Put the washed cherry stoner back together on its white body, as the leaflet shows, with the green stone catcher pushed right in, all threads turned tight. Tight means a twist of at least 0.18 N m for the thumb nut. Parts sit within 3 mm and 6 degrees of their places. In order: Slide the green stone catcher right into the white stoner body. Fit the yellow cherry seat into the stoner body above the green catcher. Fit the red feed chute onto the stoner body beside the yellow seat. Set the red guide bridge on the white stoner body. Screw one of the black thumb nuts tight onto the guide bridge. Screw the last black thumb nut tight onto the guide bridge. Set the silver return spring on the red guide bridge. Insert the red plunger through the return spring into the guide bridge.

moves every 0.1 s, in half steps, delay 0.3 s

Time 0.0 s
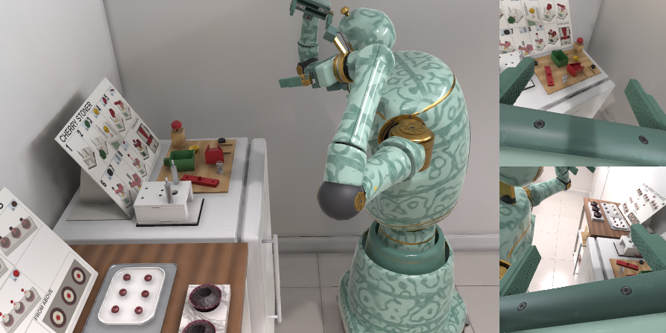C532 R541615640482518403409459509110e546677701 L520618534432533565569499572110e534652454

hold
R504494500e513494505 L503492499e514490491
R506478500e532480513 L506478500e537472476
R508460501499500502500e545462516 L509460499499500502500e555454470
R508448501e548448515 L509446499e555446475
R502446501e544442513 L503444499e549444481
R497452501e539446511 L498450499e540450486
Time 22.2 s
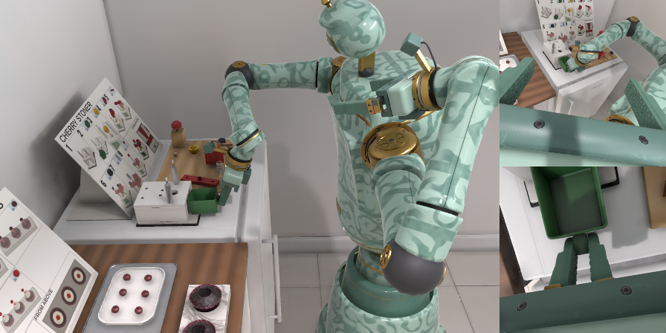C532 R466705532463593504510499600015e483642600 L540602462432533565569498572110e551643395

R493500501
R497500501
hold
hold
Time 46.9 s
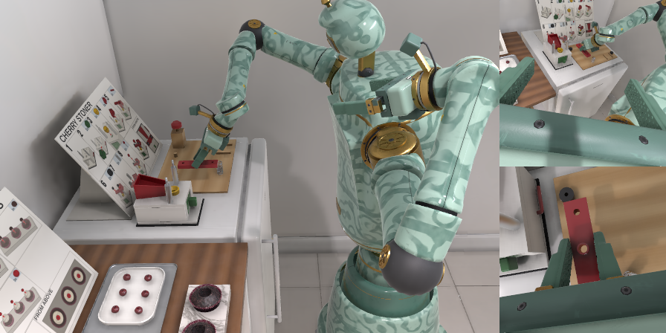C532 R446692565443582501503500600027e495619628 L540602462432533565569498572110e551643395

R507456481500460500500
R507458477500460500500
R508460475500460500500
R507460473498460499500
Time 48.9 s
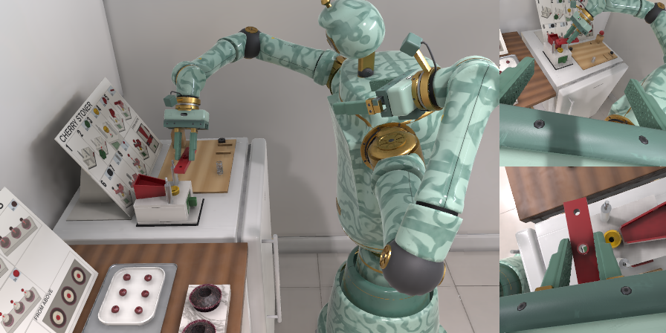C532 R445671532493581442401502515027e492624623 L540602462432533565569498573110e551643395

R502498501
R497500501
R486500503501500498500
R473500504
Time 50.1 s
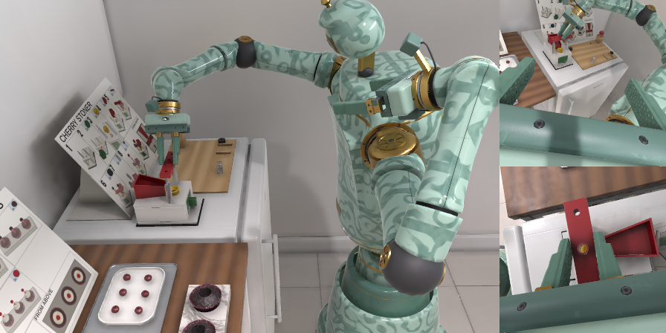C532 R434672531498581442400502506027e487628613 L540602462432533565569498572110e551643395

R502510501
R502510501
R502508501
R502506501
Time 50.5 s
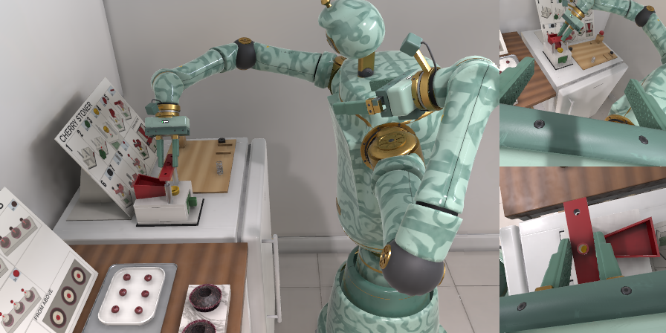C532 R434674531498581442400501506027e487629613 L540602462432533565569498572110e551643395

hold
hold
hold
R500500500
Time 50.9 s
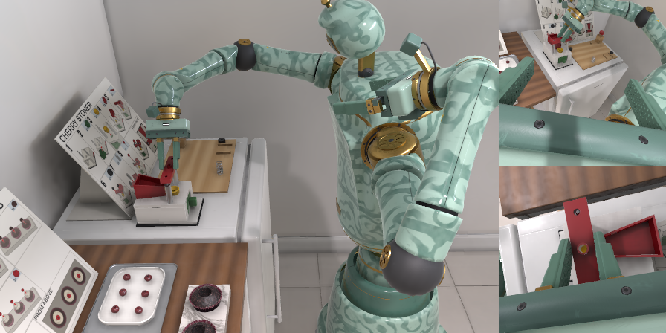C532 R434676531498581442400502506027e487630614 L540602462432533565569498572110e551643395

hold
R500502500
R500502500
R500504500
R502506501
R502508501
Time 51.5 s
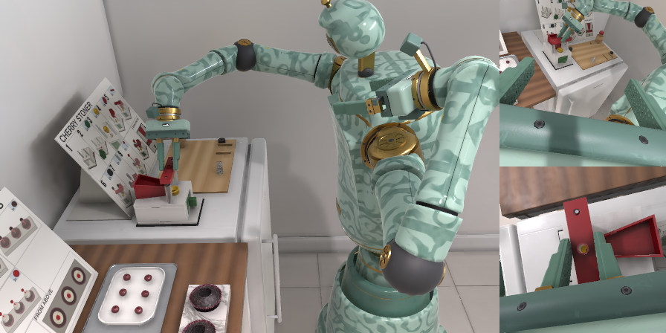C532 R434676531498581442400502506027e487630613 L540602462432533565569498572110e551643395

R502510501
R502510501
R502510501
hold
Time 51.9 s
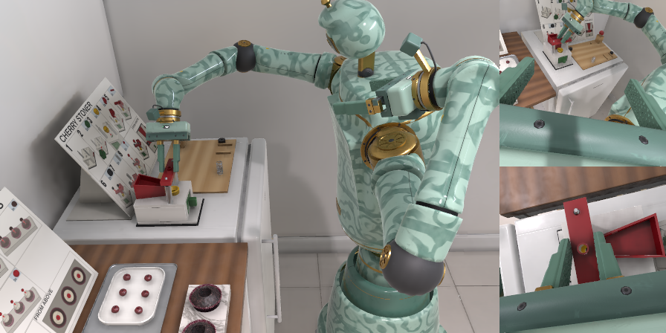C532 R434678531498581442400501506027e487631614 L540602462432533565569498572110e551643395

R500502500
R500502500501500498500e501492496
hold
hold
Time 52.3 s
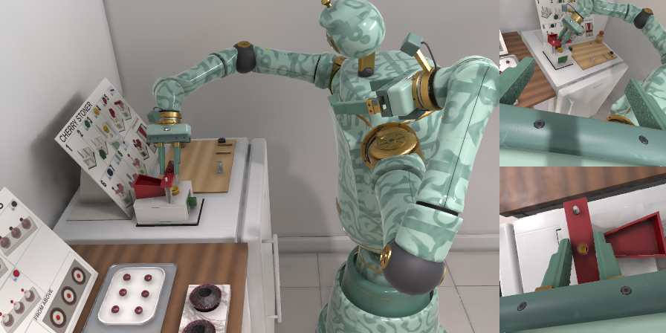C532 R434679531497581442400501506027e486632614 L540602462432533565569498572110e551643395

R500502500500500500511
hold
hold
hold
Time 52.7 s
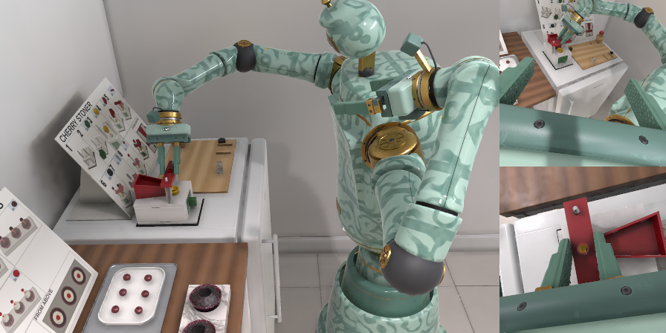C532 R434680531498581442400502506038e487631613 L540602462432533565569498572110e551643395

R502494501
R501476507
R503456519
R511452543502500501500
R518462568506498500500
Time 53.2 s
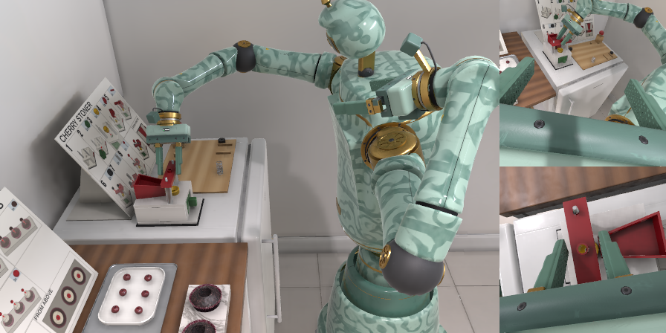C532 R434680531498581442400502506038e486631613 L540602462432533565569498572110e551643395

R526484592512496498500
R533502606514494497504
R536514614518492498500
R536520614522492500500
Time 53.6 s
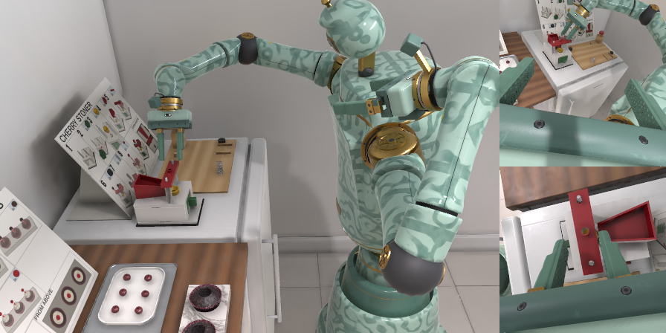C532 R435671540498582443400501506038e490626620 L540602462432533565569498572110e551643395

R538526616526490500500
R538528614529488498500
R536530614529488498500
R536534615530488501500
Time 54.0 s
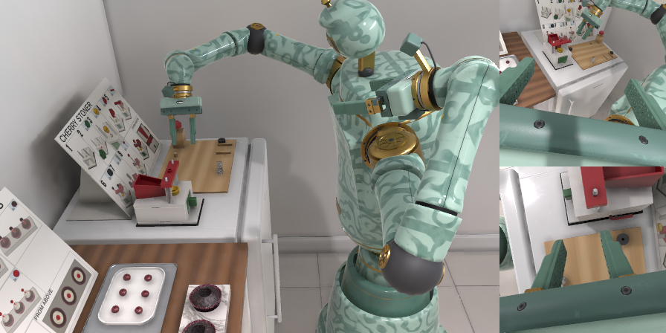C532 R442673562500588453400501501042e497624634 L540602462432533565569498572110e551643395

R536536614530488501500e542490540
R536536614528488500500e541494538
R535536611527488502500e543500539
R535540611525490503500
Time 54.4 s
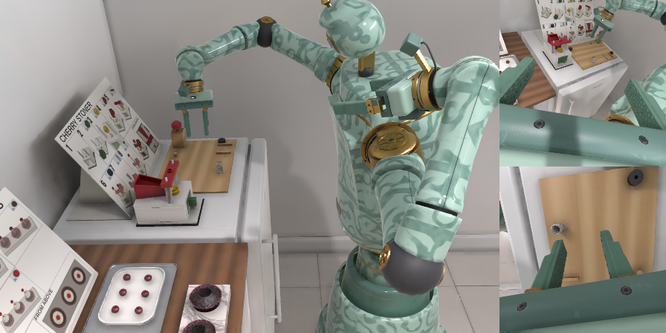C532 R451681588503596473400501493042e508622646 L540602462432533565569498572110e551643395

R536542609521492502500e551526546
R534542604517492500500e549540545
R528542587514494501500e540540535
R522538565510496502500e533530526
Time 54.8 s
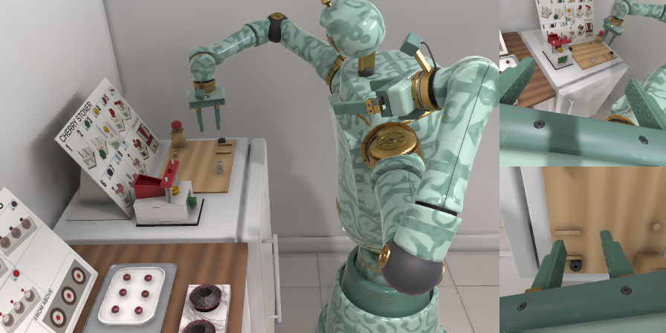C532 R457687607502599489401500486042e516622653 L540602462432533565569498572110e551643395

R513524533
hold
R501500503
hold
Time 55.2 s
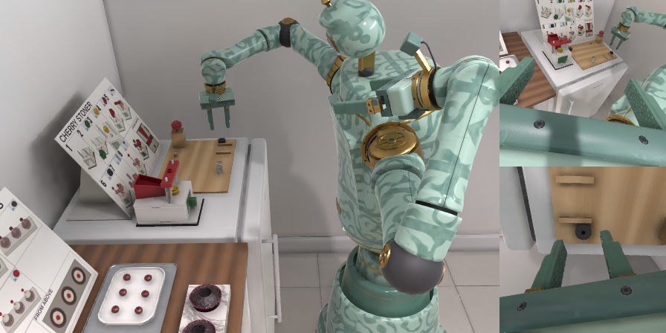C532 R463696625501600498402501482042e525630660 L540602462432533565569498572110e551643395

R500502500
R498520499
R496540499
R496546499501498498500
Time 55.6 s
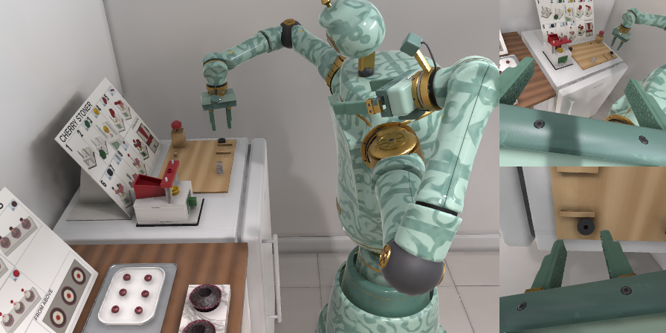C532 R463697627501600499402501482042e526631661 L540602462432533565569498572110e551643395

R498542499
R500536500
R500528500
R500518500
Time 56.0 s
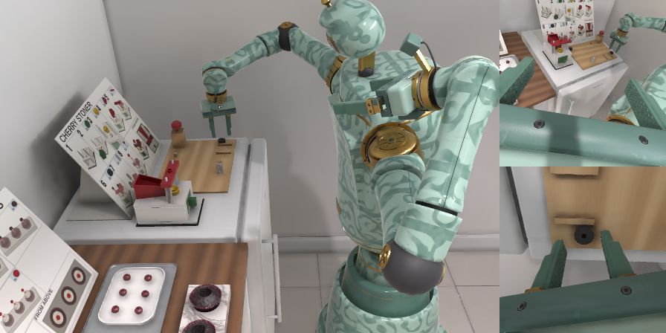C532 R462705627502600499402502481042e524633660 L540602462432533565569498572110e551643395

hold
hold
R503500499500500500460
R502500501500500500460
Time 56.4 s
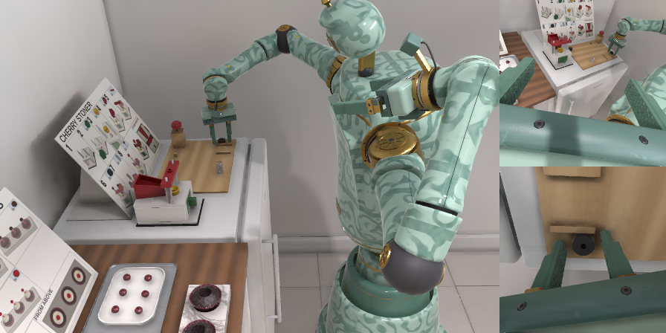C532 R462710627502600499402502481042e522635660 L540602462432533565569498572110e551643395

R502500501500500500475
R500500500
hold
hold
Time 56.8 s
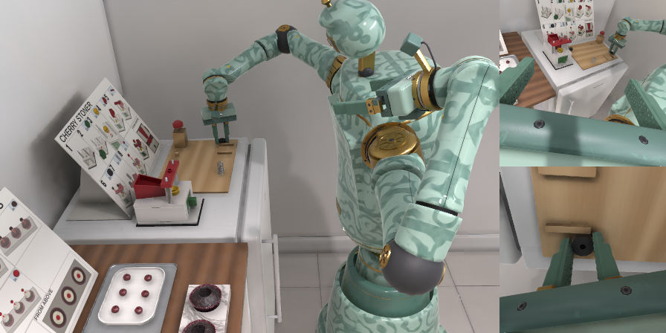C532 R462710627502600499402502481025e522635660 L540602462432533565569498572110e551643395

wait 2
R501476498
R497450490
R488432465
R480432436500498500500
R474438414500494500500
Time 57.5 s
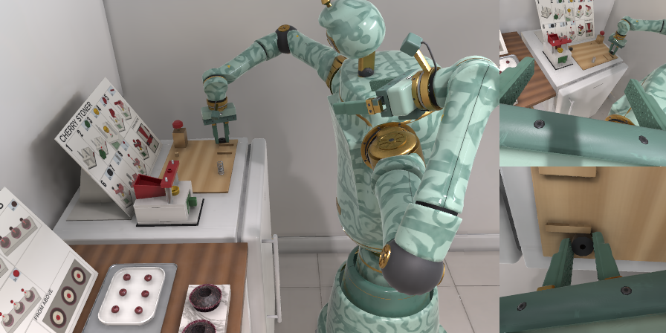C532 R462709626502600499402502481025e522634660 L540602462432533565569498572110e551643395

R472444403500490500500
R472452398500488500500
R472456396497486501500e443466437
R471460396497484501500
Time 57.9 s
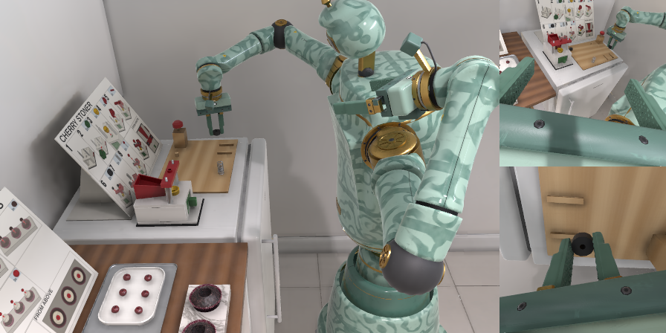C532 R459695615501600500402501479025e517628655 L540602462432533565569498572110e551643395

R471462396500484500500
R469464395500482500500
R469464393499480502500
R469466393497480501500
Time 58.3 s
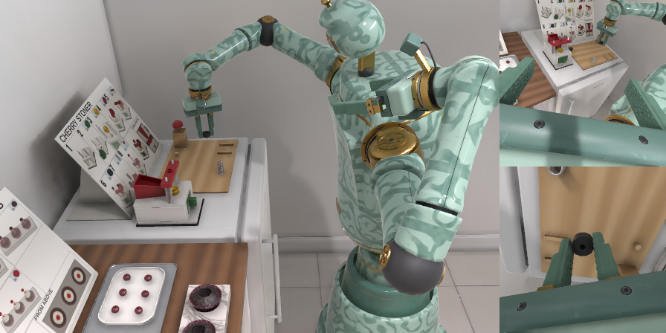C532 R452685591502600499405502468025e502620638 L540602462432533565569498573110e551643395

R469466393497482501500
R469468395499482502500
R469470393500482500500
R469472393500484500500
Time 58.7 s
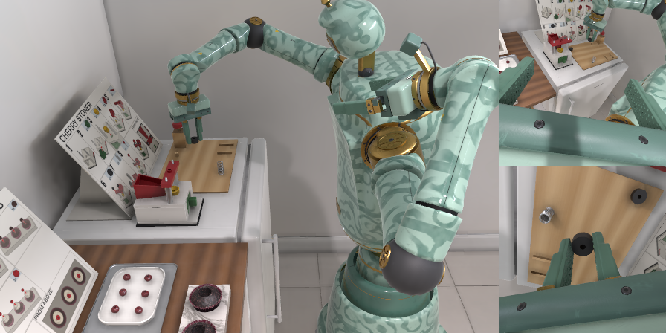C532 R445678569502600499411502455025e492616619 L540602462432533565569498573110e551643395

R470474391499486502500
R469476393501488503500
R471478396501490503500
R476486409499492502500
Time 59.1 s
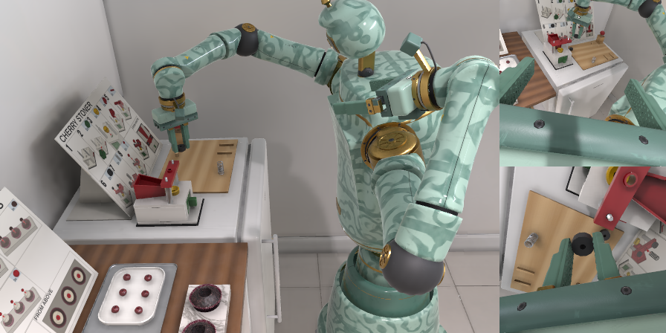C532 R439672546503600499417502445025e488616595 L540602462432533565569498573110e551643395

R481494428499494502500
R490498461
hold
hold
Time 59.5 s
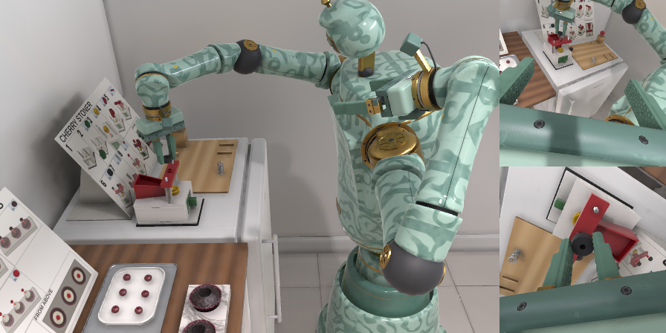C532 R434669528503600499420502440025e489619573 L540602462432533565569498573110e551643395

hold
hold
hold
R503510499
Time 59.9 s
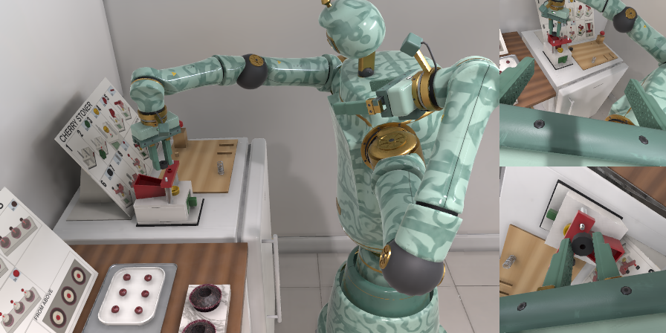C532 R433669523503600499421501439025e491624562 L540602462432533565569498572110e551643395

R504520495
R505524493498500499500
R504522495
R503518499497500501500
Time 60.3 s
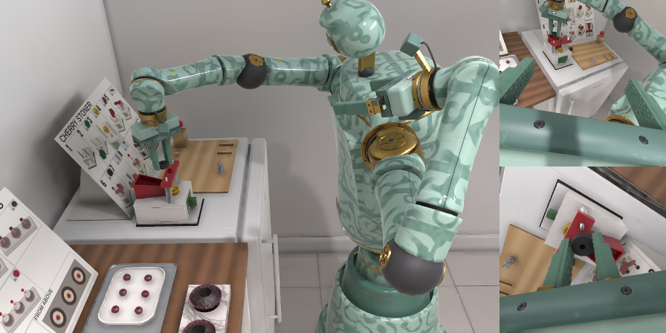C532 R433669522502600499421501439025e491624563 L540602462432533565569498572110e551643395

R502512501
R502508501
R502506501
R500506500
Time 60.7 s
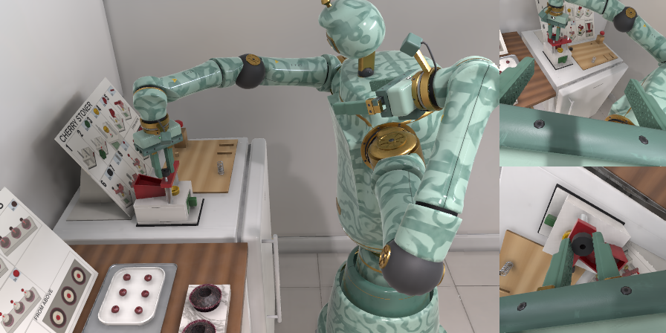C532 R433674521503600498421501439025e490624566 L540602462432533565569498572110e551643395

R500504500500494500500
R500506500500462500500
R500506500500428500500
R500508500500412500500
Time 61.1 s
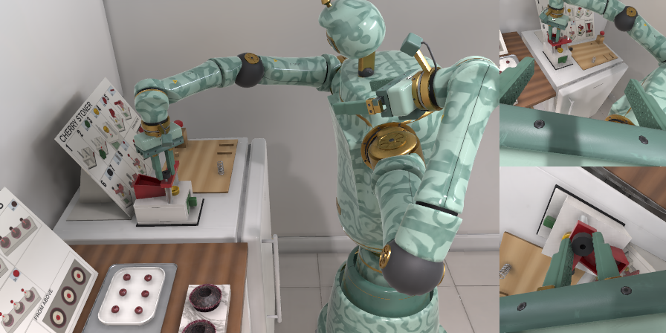C532 R433675521502600498421500439025e489625567 L540602462432533565569498572110e551643395

R499508502501414498500
R500512500501442498500
R500514500
R501514498500494500500
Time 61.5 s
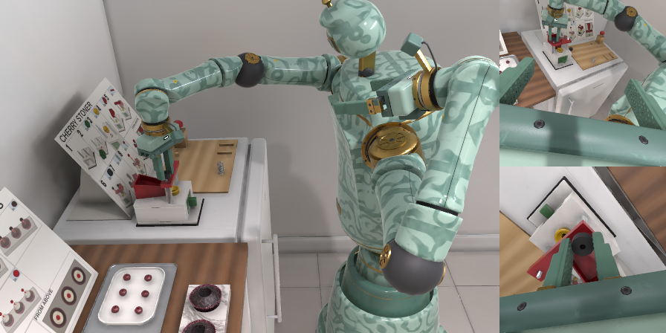C532 R434675522502600498452499412025e489624567 L540602462432533565569498572110e551643395

R503506499
hold
hold
hold
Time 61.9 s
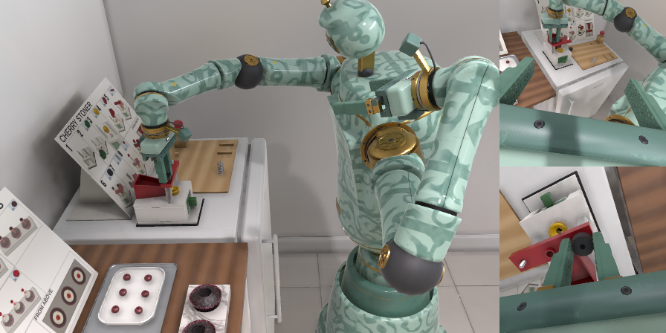C532 R433677522503600498475499403025e489625567 L539602462432533565569498572110e551643395

R501504498500544500500
R501504498500588500500
R501504498500612500500
R501504498500612500500
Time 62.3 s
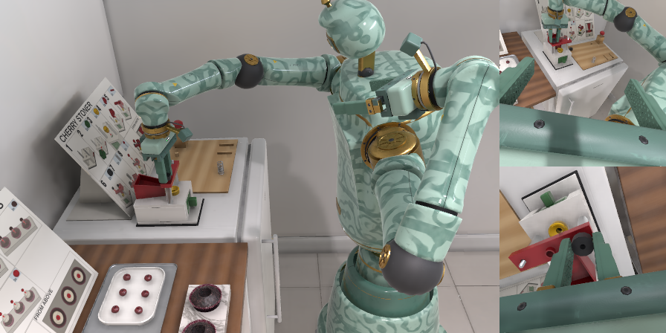C532 R433677522502600498474499404025e489625567 L540602462432533565569498572110e551643395

R501504496500612500500
R501502496500612500500
R501502498499614502500
R503502499499612502500
